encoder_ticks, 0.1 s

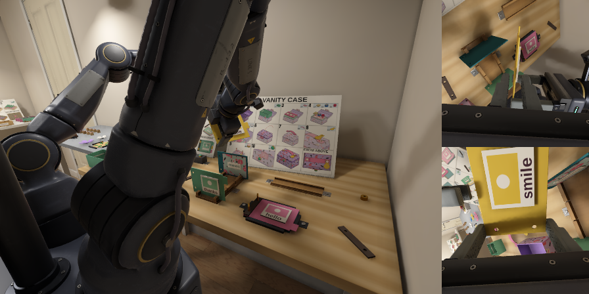R joints 3 17 15 116 39 24 3, 471 -42 197, 39 66 -64, -32 -56 -77, 89. L joints -12 54 11 46 12 94 -7, 545 -24 246, -33 -56 -76, -39 -66 65, 18. Torso joints 466. Base. Camera -58 -430 369, 77 54 -33, 55 -83 -7
2082,2243,2215,3367,2493,2322,2079,89,1911,2657,2178,2567,2181,3123,1965,18,466,0,0,2048

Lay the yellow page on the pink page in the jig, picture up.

2025,2222,2150,3385,2428,2311,2199,83,1912,2659,2178,2550,2181,3138,1967,18,466,0,0,2048
